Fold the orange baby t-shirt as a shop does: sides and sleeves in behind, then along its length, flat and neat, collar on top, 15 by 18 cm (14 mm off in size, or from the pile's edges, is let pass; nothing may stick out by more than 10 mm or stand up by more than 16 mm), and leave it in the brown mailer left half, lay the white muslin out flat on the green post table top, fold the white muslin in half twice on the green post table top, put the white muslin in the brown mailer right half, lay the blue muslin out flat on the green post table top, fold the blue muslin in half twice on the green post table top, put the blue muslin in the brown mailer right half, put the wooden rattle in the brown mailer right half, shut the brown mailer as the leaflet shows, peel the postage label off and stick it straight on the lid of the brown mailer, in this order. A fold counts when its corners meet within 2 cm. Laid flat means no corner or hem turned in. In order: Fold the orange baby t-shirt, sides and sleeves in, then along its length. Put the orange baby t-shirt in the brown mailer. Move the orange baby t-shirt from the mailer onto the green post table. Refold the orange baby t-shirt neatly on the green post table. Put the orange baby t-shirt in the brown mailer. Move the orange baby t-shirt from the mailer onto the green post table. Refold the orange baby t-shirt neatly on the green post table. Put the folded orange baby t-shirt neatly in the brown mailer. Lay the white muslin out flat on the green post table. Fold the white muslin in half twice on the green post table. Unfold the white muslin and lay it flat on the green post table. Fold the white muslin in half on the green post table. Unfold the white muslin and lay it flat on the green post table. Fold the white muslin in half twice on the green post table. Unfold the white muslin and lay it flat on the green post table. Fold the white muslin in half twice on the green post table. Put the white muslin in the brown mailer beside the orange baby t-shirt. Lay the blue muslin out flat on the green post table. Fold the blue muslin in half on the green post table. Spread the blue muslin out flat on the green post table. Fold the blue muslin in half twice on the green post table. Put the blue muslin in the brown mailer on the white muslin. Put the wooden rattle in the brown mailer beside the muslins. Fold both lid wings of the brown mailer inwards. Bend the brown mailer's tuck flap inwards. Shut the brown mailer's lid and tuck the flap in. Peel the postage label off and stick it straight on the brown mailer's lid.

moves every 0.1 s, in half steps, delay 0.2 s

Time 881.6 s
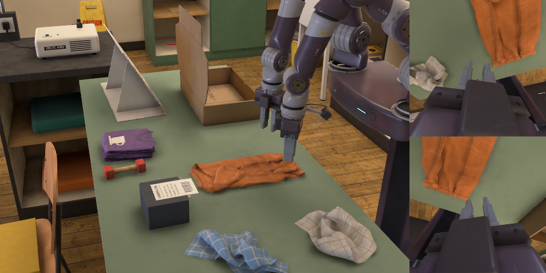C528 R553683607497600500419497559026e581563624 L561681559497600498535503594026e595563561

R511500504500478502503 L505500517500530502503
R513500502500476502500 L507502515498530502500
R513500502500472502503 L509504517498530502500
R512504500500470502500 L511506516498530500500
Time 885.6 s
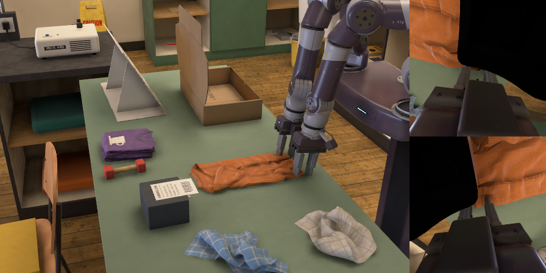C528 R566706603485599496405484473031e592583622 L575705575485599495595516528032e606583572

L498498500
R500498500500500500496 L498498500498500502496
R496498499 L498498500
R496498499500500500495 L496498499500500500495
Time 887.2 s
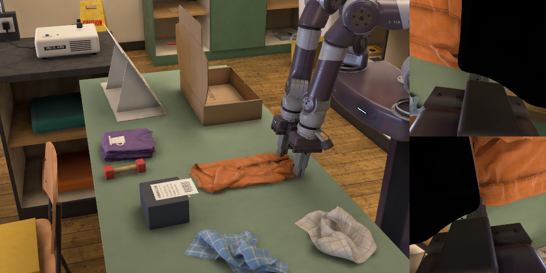C528 R563705602485599496405484473003e589583621 L571704574484599495595516527003e603583572

hold
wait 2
R500490500 L500492500
R500482500 L498484498
R498476500 L496478499500500498500
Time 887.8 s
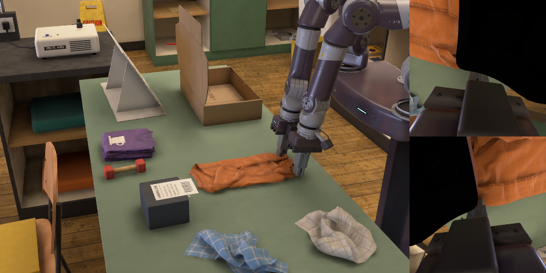C528 R563704602484599496405484473003e589582621 L571704574484599495595516527003e603582572

R498472500500500498500 L494472499
R496466499 L489468498502500498500
R493464497502500498500 L489464496502500498500
R489464498 L487464496
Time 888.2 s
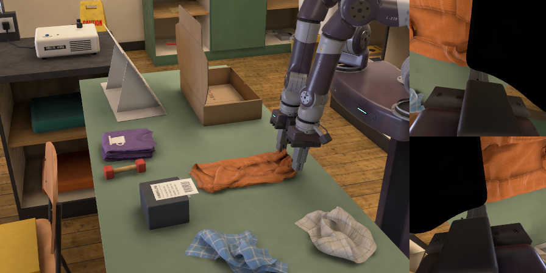C528 R562698602485599496405485473003e588576621 L569698573486599496595515527003e600576571

R487464496501500496500 L485464497500500498500
R485464495501500496500 L483464497501500496500
R483468495 L481466495
R481468495502500498500 L481468495500500498500
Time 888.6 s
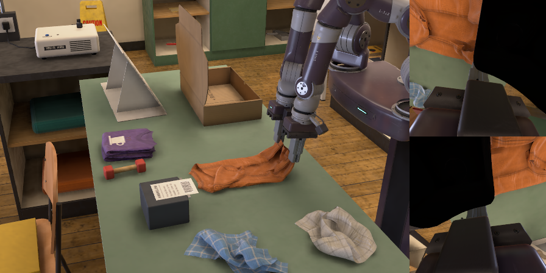C528 R559690601488599497405487473003e584568619 L566690572488599496595513527003e596568571

R480468494501500496500 L483468495499500496500
R480472492501500496500 L478470494501500496500
R476474492 L474472493
R472472493502500498500 L472474493502500498500
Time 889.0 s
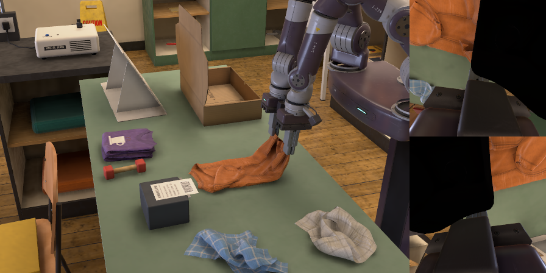C528 R554683600490599498404490473003e583563620 L561683571490599497596510527003e595563569

R472474491501500496500 L472474493501500496500
R472478491501500496500 L472478493501500496500
R470482491501500496500 L470482491501500496500
R468486490 L468486490501500496500
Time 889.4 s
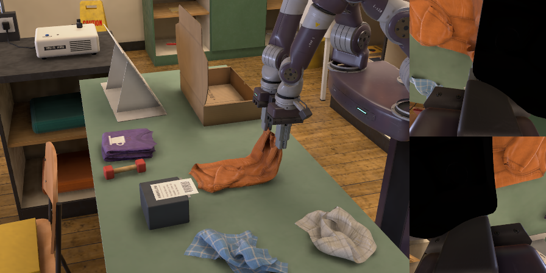C528 R548678598493600498404493473003e582562621 L555678569493600498596507527003e595562567

R468490490501500496500 L468490490501500496500
R468492490501500496500 L468494490501500496500
R468494492501500496500 L466494492501500496500
R468494492501500496500 L470494491501498496500
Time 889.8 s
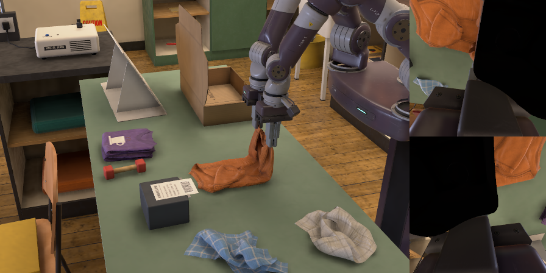C528 R540676596497600499404497472003e578564621 L547675567497600499596503527003e592564565

R472494493501500496500 L472494491501500496500
R478496494 L478496494
R485498495502500498500 L485496497500500498500
hold
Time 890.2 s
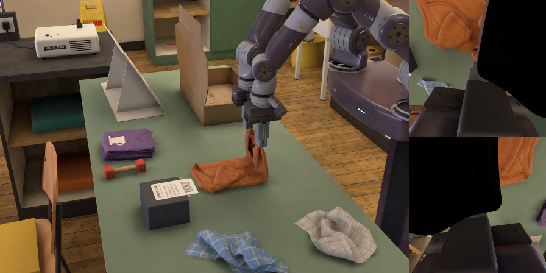C528 R533675594500600500404500472003e574567620 L541675565500600500596500527003e588567564

R500498500 L500498500
hold
hold
hold
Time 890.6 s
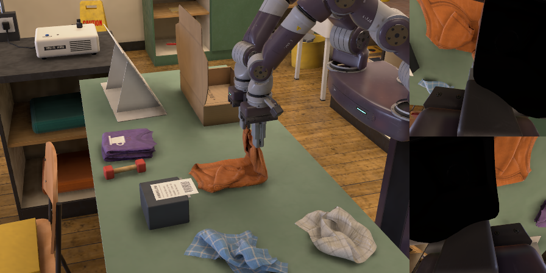C528 R532675594501600501404501472003e573568620 L540674565501600500596499527003e588568564

hold
R500494500 L500494500
R498490500 L498490500
R498488500 L498488500
R498486500 L498486498
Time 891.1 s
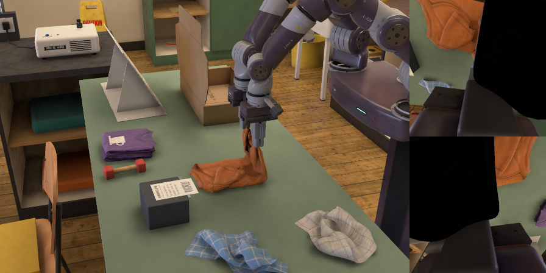C528 R532674594501600501404501472003e573568620 L539674565501600500596499527003e588568563

R494486499 L496486499
R492488500 L492486500
R489492498 L489490498
R489492496 L489494496
